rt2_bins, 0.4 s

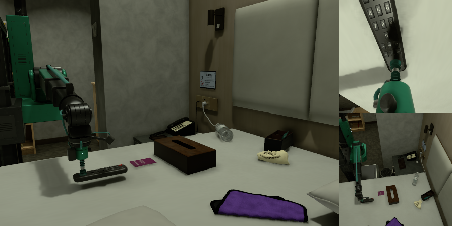R 79 -745 666, 0 0 -100, 0 -100 0, 0. Camera -47 -1568 1007, 47 87 -18, 88 -48 -1

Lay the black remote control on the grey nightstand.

0 128 128 145 128 128 128 255
